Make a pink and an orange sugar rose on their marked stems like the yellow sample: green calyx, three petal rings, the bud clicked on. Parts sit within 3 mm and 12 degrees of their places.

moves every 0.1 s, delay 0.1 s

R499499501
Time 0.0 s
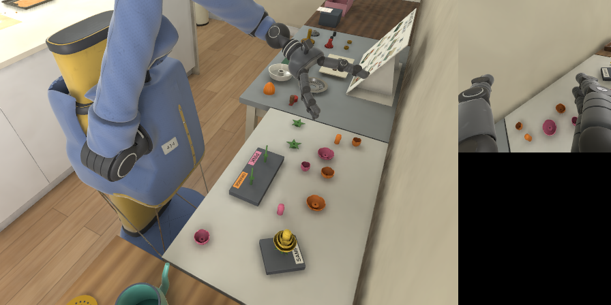C545 R581618434561529427422539450152t500408677i515590678m485590678e461533437

R499497501
R499493500e501494500
R499487500e501488500
R499481501e502482499
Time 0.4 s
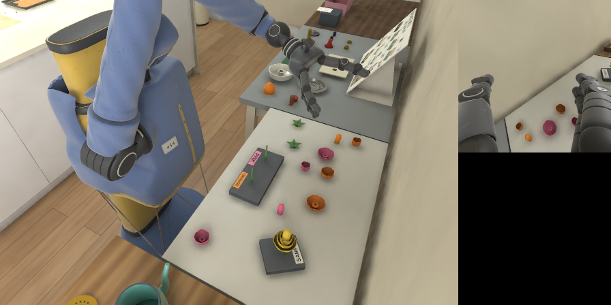C545 R581616434561529427422539450152t500408677i515590678m485590678e461532437

R499477501e501480499
R499472501e499478498
R499474501e500479498
R499478501e501480499
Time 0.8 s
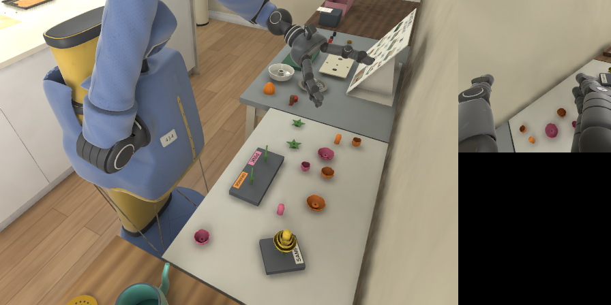C545 R580605434561529427422539450152t500408677i515590678m485590678e460523437

R499480501e501480500
R499478501e501480500
R499479501e502480500
R499479501e502480500
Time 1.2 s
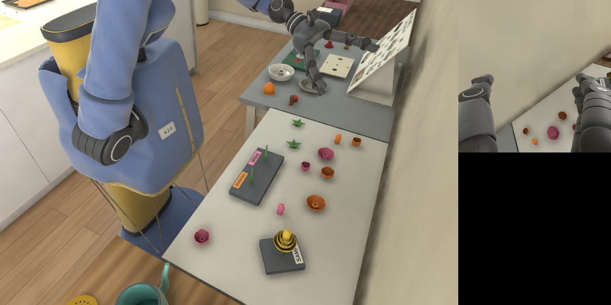C545 R580597434561529427422539450152t500408677i515590678m485590678e460515437

R500478501e501480500
R499479500e501480500
R499479500e501480499
R499478501e502480499
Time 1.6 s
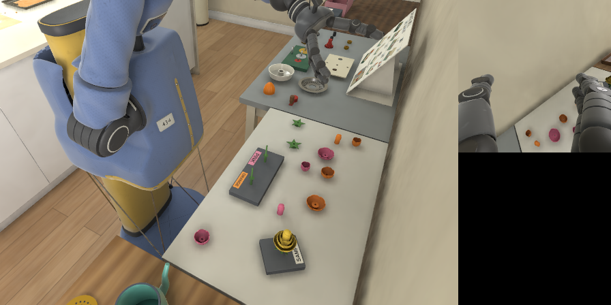C545 R580588434561529427422539450152t500408677i515590678m485590678e460506437

R499478501e502480500
R499479501e502480500
R499480501e502480500
R499480501e502480500
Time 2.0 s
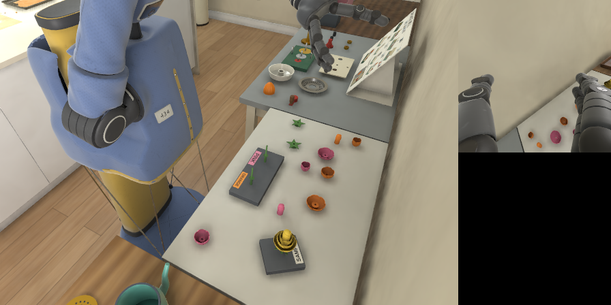C545 R581579434561529427422539450152t500408677i515590678m485590678e460497437

R499482501e503480501
R499486501e504484501
Re503491501
hold
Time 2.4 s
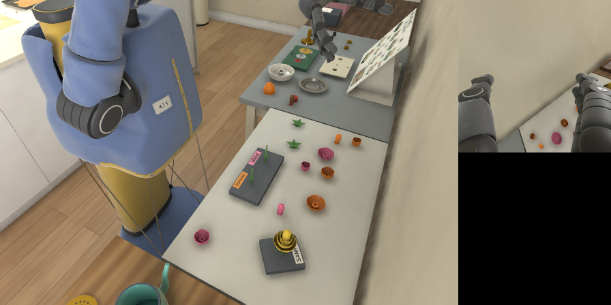C545 R581573434561529427422539450152t500408677i515590678m485590678e461488437

hold
hold
hold
hold
B496501500
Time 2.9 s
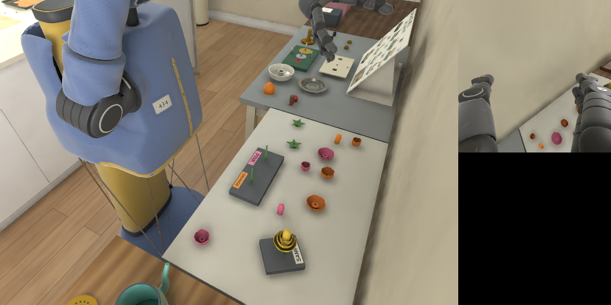C545 R581573434561529427422539450152t500408677i515590678m485590678e461488437

B486503500
B474506500
R495496504 B462509500
B452512500
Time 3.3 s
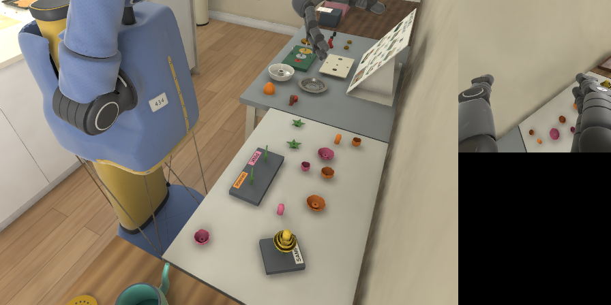C545 R575573439561529427422539451152t500408677i515590678m485590678e456488441

B444514501
B440514501
B438515500
B439515500
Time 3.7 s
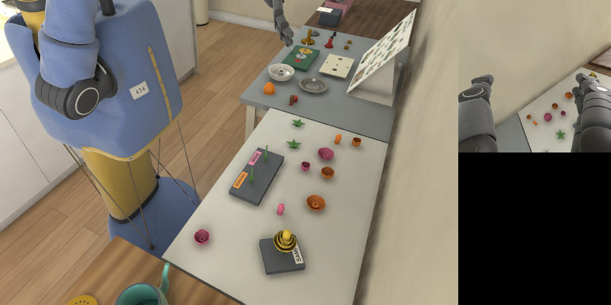C545 R555573456561529427422539450152t500408677i515590678m485590678e438488457

B442514500
B448512501
B457510501
B469507500
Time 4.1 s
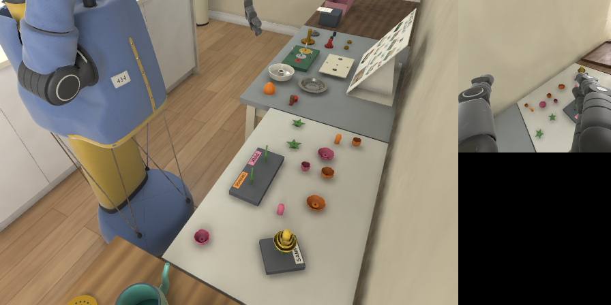C545 R537572472562529427422539450152t500408677i515590678m485590678e419488473

B481504500
hold
hold
hold
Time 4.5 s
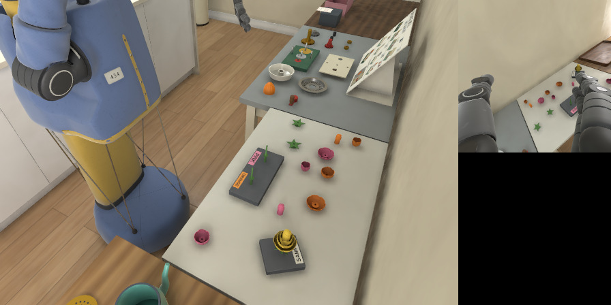C545 R531573476562529427423539450152t500408677i515590678m485590678e412488479

hold
hold
hold
hold
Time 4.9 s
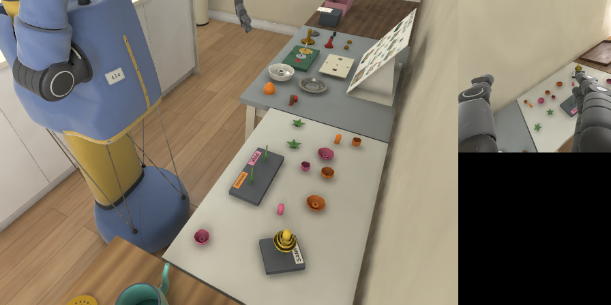C545 R531573476562529427422539450152t500408677i515590678m485590678e412488479

hold
R501504499500498504500t500506500i500494500m500494500e496499502
R503510497499496508500t500512500i500488500m500488500e497498496
R505516495499493513500t500511500i500489500m500489500e505498482
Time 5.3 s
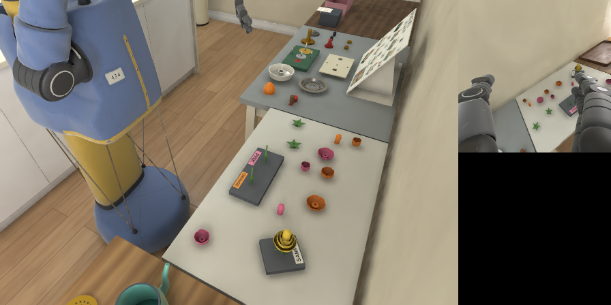C545 R532574475562531428422536449152t500412677i515586679m485586679e411488479

R508523492499490518500t500509499i500490499m500490499e511499469
R511529489498488521500t500507499i500490499m500490499
R512533488498485523500t500506500i500489500m500489500
R513534488499484523500t500506500i500488500m500488500
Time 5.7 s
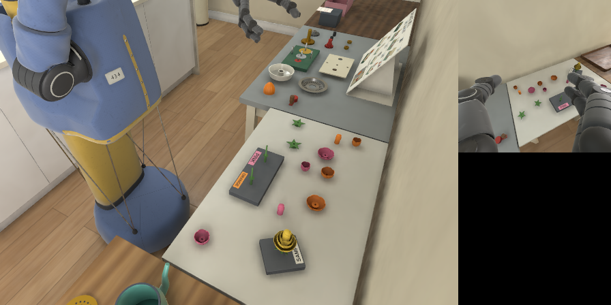C545 R536586472561546436424512436124t500425676i515571678m485571678e415487469

R513534488499483522500t500507500i500488500m500488500
R512534489499481521500t500508500i500495500m500495500
R512534489499481520500t500508500i500495500m500495500e522514445
R513535488500481518500t500508500e522516446
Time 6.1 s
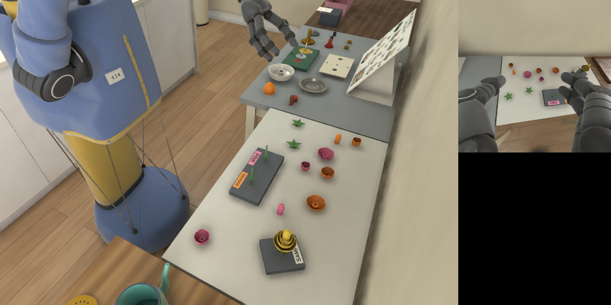C545 R542601467558564450443488419105t500433677i515560678m485560678e423490449

R514536488500480517500t500499500
R513534489500479516500t500510501i500489500m500489500
R513534489500479514500t500504500i500499500m500499500
R513535488501478512500t500502500i500499500m500499500
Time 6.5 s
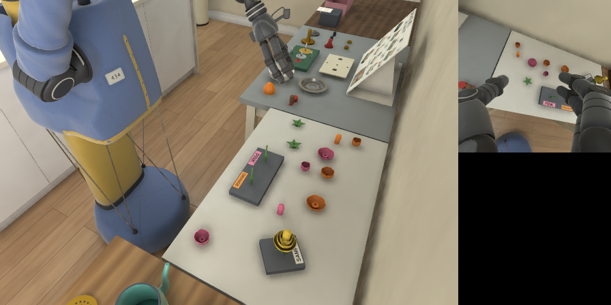C545 R548617461553578466474476406091t500440677i515553678m485553678e431497429

R513535489501478512500t500500499i500504500m500504500e515522459
R513535488501478510500e514522463
R513534489501479509500
R512532490501480507500
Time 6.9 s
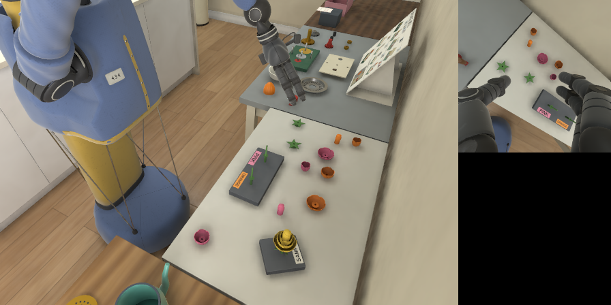C545 R554633456548586483509475404092t500442676i515556678m485556678e438505413

R511529491502482505500
R508524493502485504500
R506518494501489503500
R505512497500492501500
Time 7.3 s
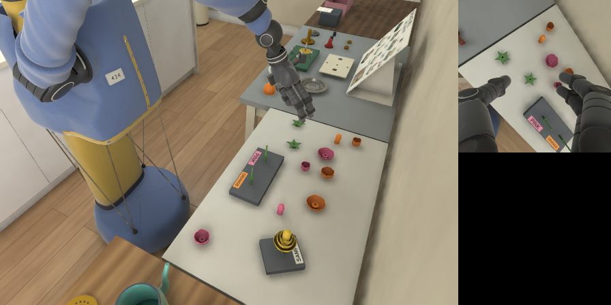C545 R559646452543590495535479409092t500442676i515556678m485556678e443515400

R503508499500494500500
R501504499
R500502500501498500500
R500500501
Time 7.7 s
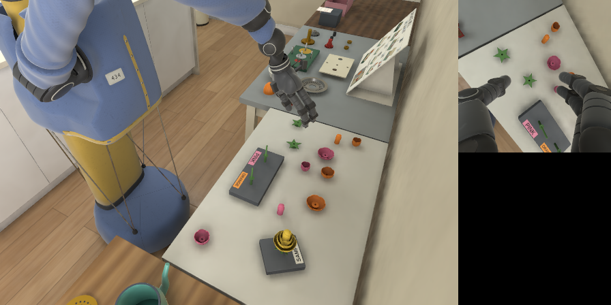C545 R560649451543590499541479411092t500442676i515556678m485556678e444518397

hold
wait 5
R499499502
R499498502
R499498502
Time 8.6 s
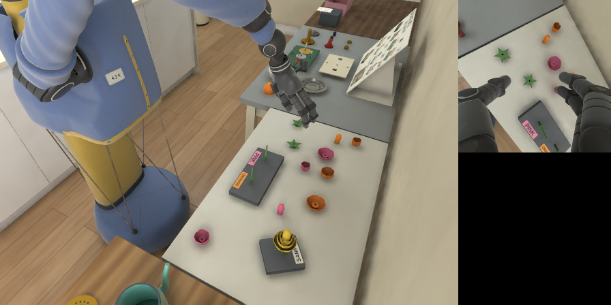C545 R560649451543590500542480411092t500442676i515556678m485556678e444518396

hold
hold
hold
R499499501500500501500t500509500i500492500m500492500
R498501500502500501500t500512500i500488500m500488500e500503495
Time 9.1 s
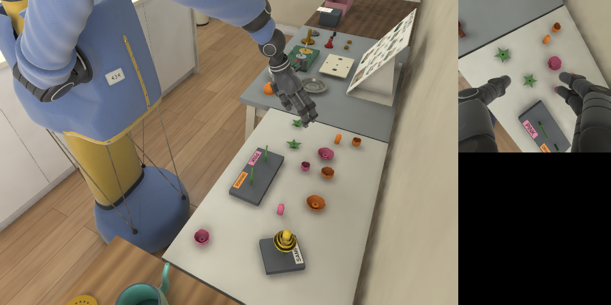C545 R560649451543591500542480411091t500442676i515556678m485556678e444518396

R497513498506499501500t500512500i500488500m500488500
R496525497509497502500t500512500i500488500m500488500
R497530496510497502500t500511500i500488500m500488500
R498526498509498502500t500512500i500488500m500488500
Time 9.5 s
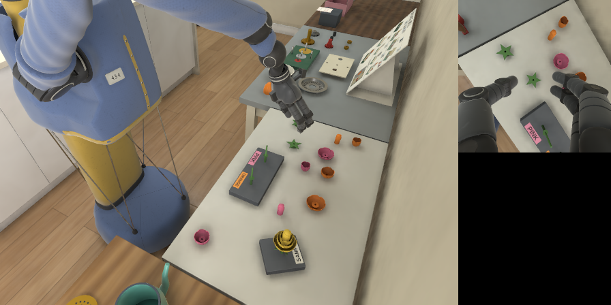C545 R559657450540591509545489411062t500458676i515542678m485542678e445523389

R498517500507498501500t500501500i500499500m500499500
R498509501504499501500t500508499i500494499m500494499
R499505502t500503500i500496500m500496500
R500502501t500505500i500495500m500495500
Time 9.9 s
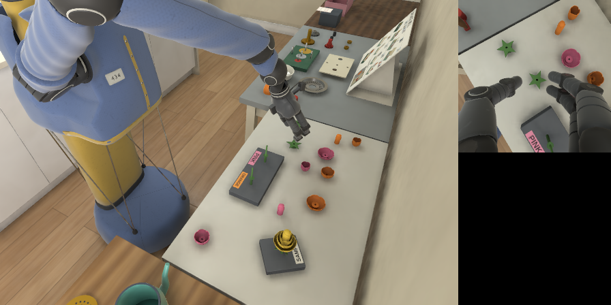C545 R558664450538591518546498411045t500466676i515534678m485534678e446532379

R499501501t500504500i500497500m500497500
Rt500515496i500489497m500489497
Rt500504499i500497499m500497499
Rt500496501i500501501m500501501
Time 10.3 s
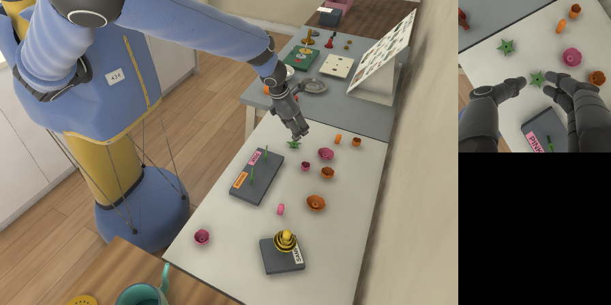C545 R558665450538591518546498411027t500477675i515526677m485526677e447533379

hold
hold
hold
R503504501497500506500
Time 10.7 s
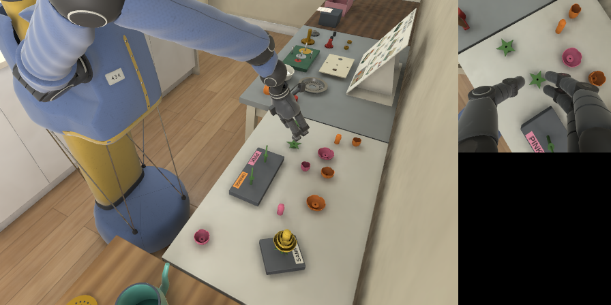C545 R558665450538591518546498411037t500470676i515529678m485529678e447533379

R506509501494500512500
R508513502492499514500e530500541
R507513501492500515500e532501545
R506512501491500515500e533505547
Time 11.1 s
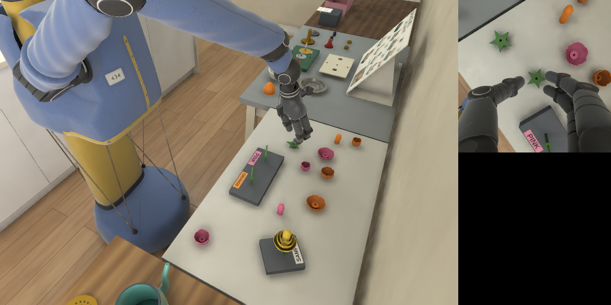C545 R560670449522597510547498412037t500469676i515529678m485529678e454532389

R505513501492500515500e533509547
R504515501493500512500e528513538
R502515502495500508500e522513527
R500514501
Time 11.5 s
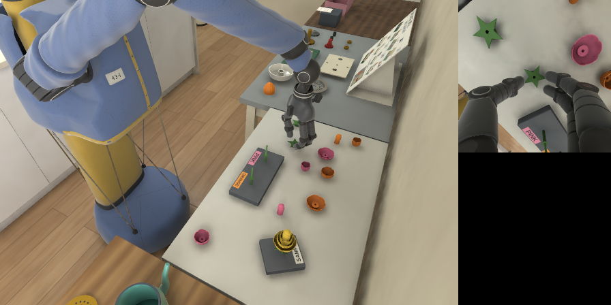C545 R562676449503600500547499412037t500469676i515529678m485529678e466535407

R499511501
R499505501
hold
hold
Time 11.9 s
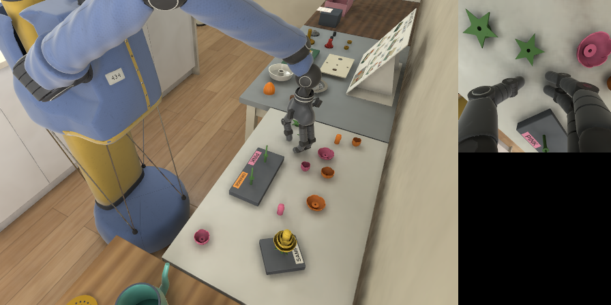C545 R562680449501600499547499412037t500470676i515529678m485529678e470537410

hold
hold
R500494501
R500486501500501500500
R500480502500504498500
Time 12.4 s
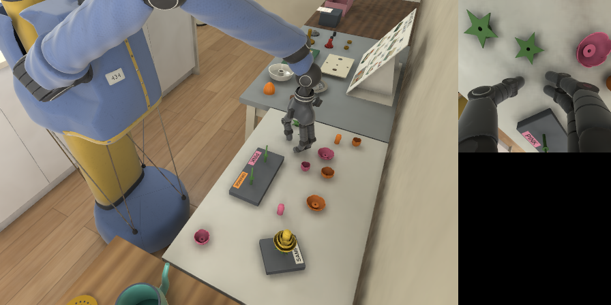C545 R562678449501600499547499412037t500469676i515529678m485529678e470537411

R500480503500508497500e495500488
R500484503500513495500e497508478
R501490503500516494500e497509479
R501492504501518494500
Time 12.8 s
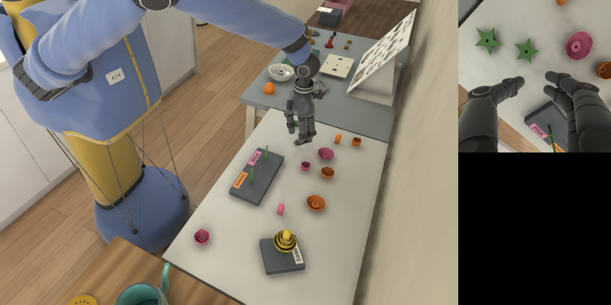C545 R562671450507600499534497406037t500469676i515529678m485529678e467536405

R502492505501518494500
R502492505500517493500
R502493506500517493500
R502493506501518493500
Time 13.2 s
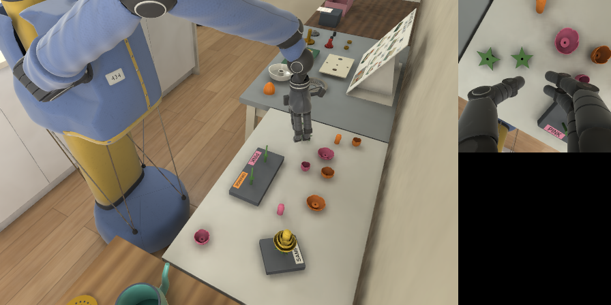C545 R564668451516599497508496400037t500469676i515529678m485529678e465537400

R503494507501518494500
R504495506500517494500
R504496507500517493500
R504497508501518493500
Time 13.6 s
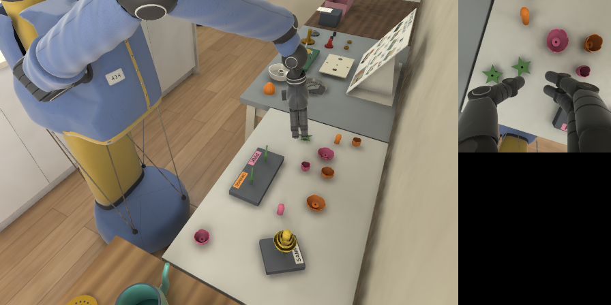C545 R565666453524597493481498402037t500469676i515529678m485529678e464537399

R503497508501518493500
R504497508500517493500e506502509
R504497508500517494500e507501512
R504498508500518494500
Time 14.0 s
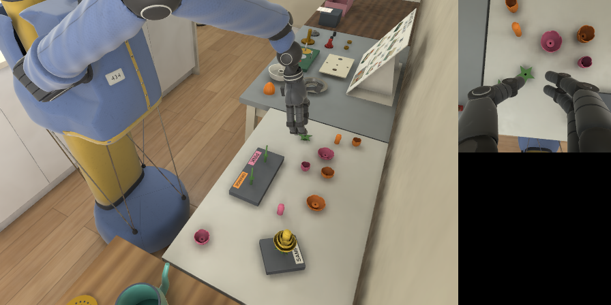C545 R568665456531594487456502410037t500469676i515529678m485529678e466538401

R505498508501518493500
R505498507500516493500
R504497507500514494500
R502497506500509497500
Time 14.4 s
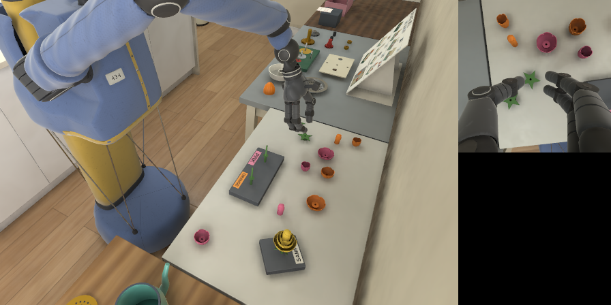C545 R570665458535591480435508424037t500469676i515529678m485529678e469539406

R502498504
hold
hold
hold
hold
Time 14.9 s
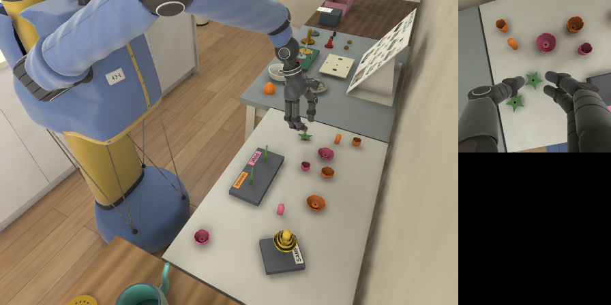C545 R571665459536591479431510428037t500469676i515529678m485529678e470539408

hold
R502504501503500505500
R505509501506500511500
R507513501508500515500
R507514501508499516500
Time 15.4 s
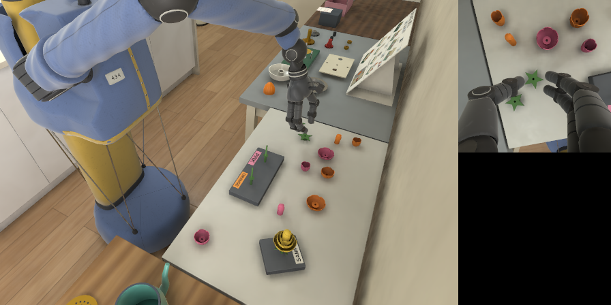C545 R572667459526595484431507428037t500469676i515529678m485529678e472542408

R506513501509499515500
R505513501508500514500
R503515501506500511500
R501516502504500508500
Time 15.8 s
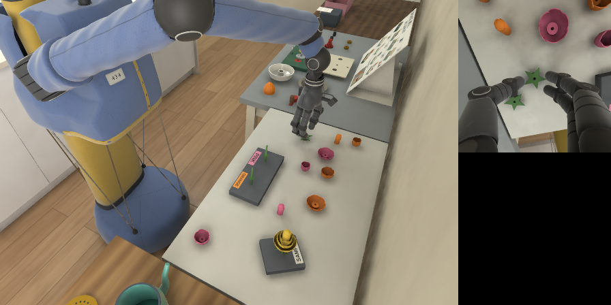C545 R574674460504600496430500428037t500469676i515529678m485529678e479552409

R500514502502500504500
R500510501501500501500
R499506501
hold
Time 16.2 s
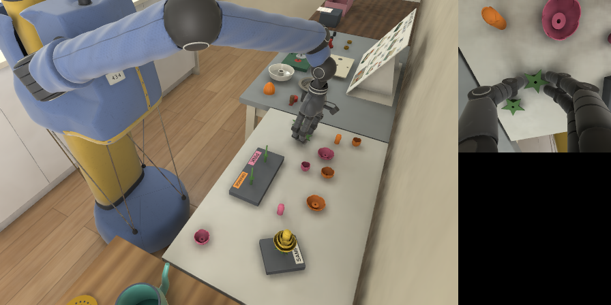C545 R574680460499600499431498428037t500470676i515529678m485529678e482558410

hold
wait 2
Rt500504501i500494500m500494500
hold
Rt500504500m500494500
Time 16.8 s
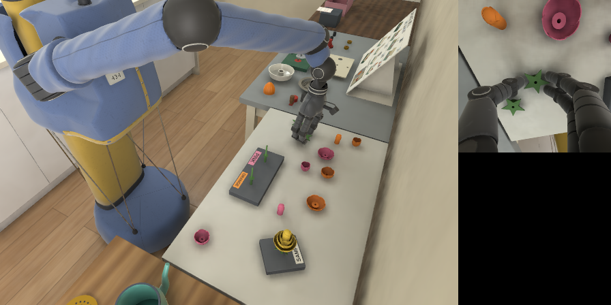C545 R574680460499600499430499428036t500470676i515528678m485528678e482558409

Rt500506500i500494500m500494500
Ri500494500m500494500
Rt500506500i500494500m500494500
Rt500506500i500494500m500494500
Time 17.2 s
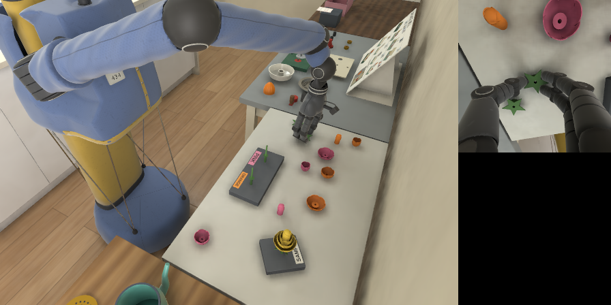C545 R574679460500600500431499428024t500474677i515521678m485520678e482558409

Rt500502500i500494500m500498500
Rt500504498i500498499m500498499
Rt500505498i500498498m500497498
hold
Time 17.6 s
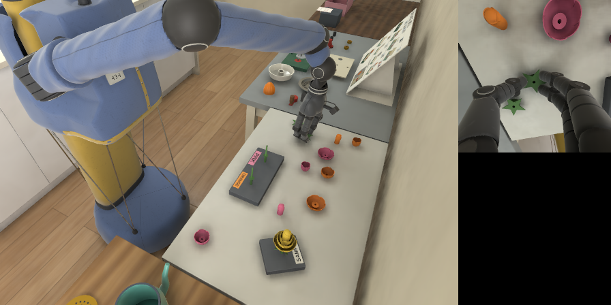C545 R574679460500600500431500428021t500474677i515517679m485518679e482558409

Rm500498499
hold
hold
R498495500e501497507
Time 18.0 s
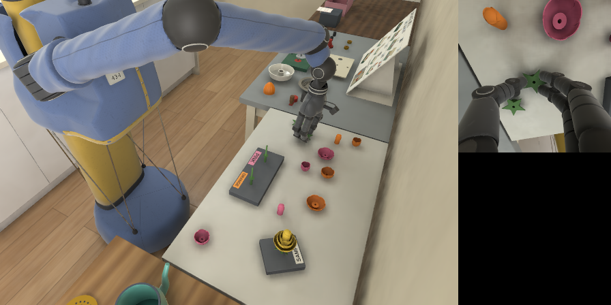C545 R574679460500600500431499428021t500474677i515518678m485517678e482558409

R498488500
R498477500499502500500
R495470498499504500500
R486467491500505501500
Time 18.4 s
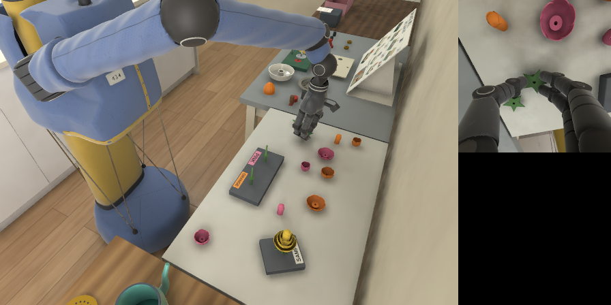C545 R574675460499600499430499429021t500475677i515518678m485518678e480554410

R476470483500507501500
R468475476500508500500
R463481473500508500500
R462483472500508501500
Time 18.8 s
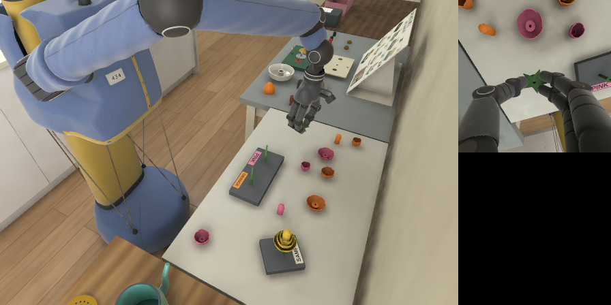C545 R565663453499600499423499436021t500475677i515518678m485518678e472546400

R462484472500508501500e472488466
R463485473499508501500
R464485474499507501500
R468487477500507501500
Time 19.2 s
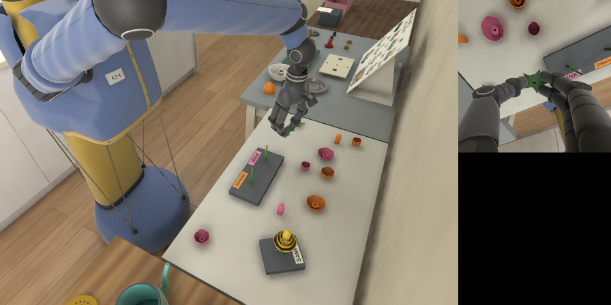C545 R549656440499600499416499446021t500475677i515518678m485518678e458540384

R472487480500506501500
R477490484500505501500
R482492488500504501500
R488494492
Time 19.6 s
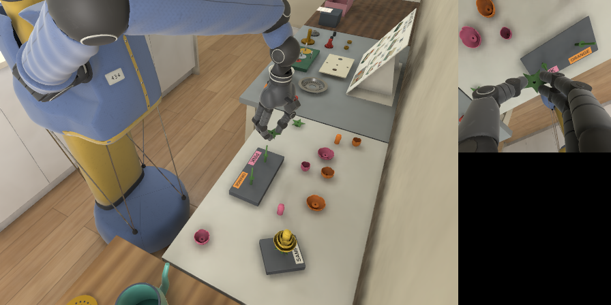C545 R536651431499600499411499454021t500475677i515518678m485518678e447538373

R492495496
R495497498
hold
hold
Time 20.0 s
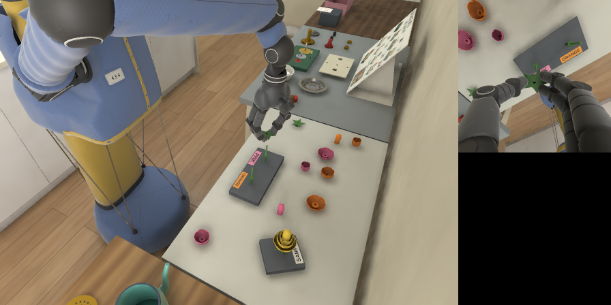C545 R533650428499600499411498455021t500475677i515518678m485518678e443537370

R499499501
hold
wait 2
R501501498
R502504494
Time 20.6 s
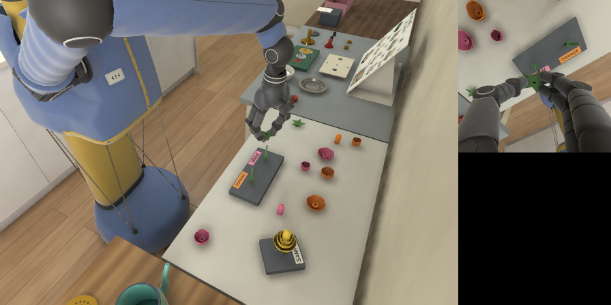C545 R532650427498600499411498455021t500475677i515518678m485518678e443537370

R503506493
R502506495e502504499
R501506498
R500506501
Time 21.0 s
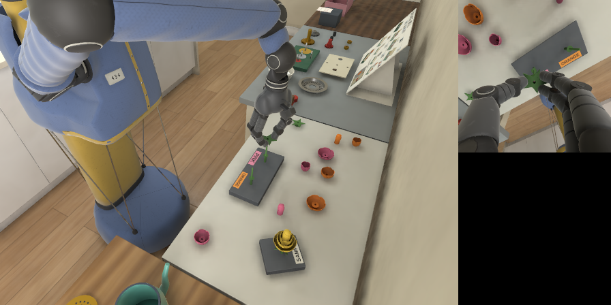C545 R534653424498600499411498455021t500475677i515518678m485518678e443539369

R500507501
R500507501
R499507501
R499507502
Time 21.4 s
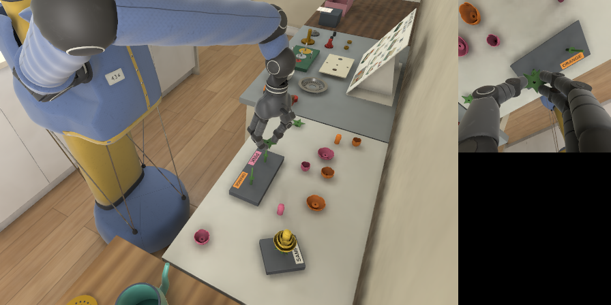C545 R534656424498600499411498455021t500475677i515518678m485518678e444540369

R499510502
R499513501
R500514501
R500513501
